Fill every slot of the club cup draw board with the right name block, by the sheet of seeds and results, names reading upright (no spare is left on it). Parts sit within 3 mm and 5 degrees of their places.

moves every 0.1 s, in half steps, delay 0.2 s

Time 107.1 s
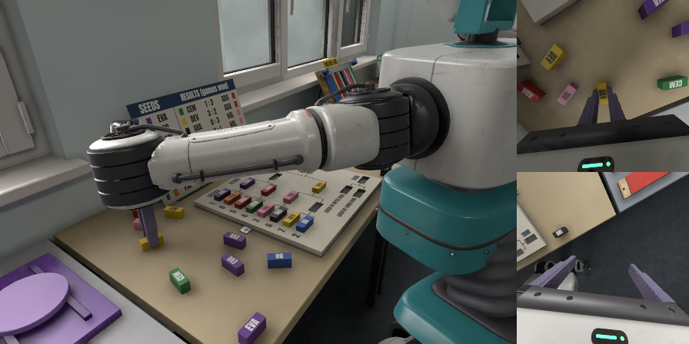C526 R646582496500600500595500530128e706534455 L432620407500600500558500419020e461541339

L556438516500544500500
L586460525499568498500
L606480532499584498500
L614490535500590500500
L616492535499590498500
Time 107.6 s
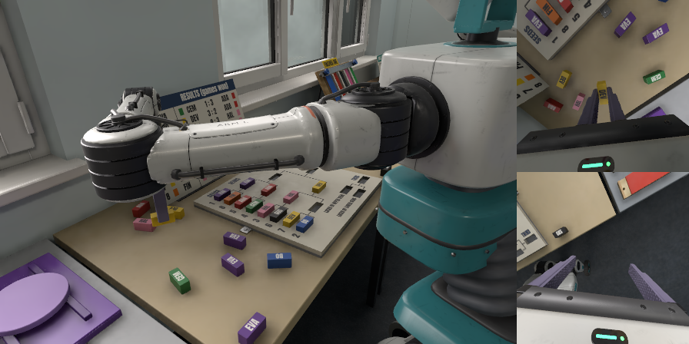C526 R646582496500600500595500530128e706534455 L443604410500600500530500405020e461537337

L618494534499590498500
L616496535499592498500e493496552
L616498535499592498500e495494562
L617498536499590498500
L616502535499590498500
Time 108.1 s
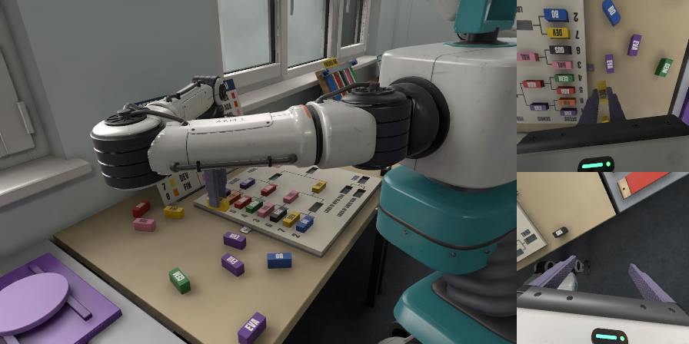C526 R646582496500600500595500530128e706534455 L475602420499600500446499416020e459537347

L616504535501590497500
L616506535501590497500
L616508535499592498500e525500602
L616510535500592500500
L611510534502588499500
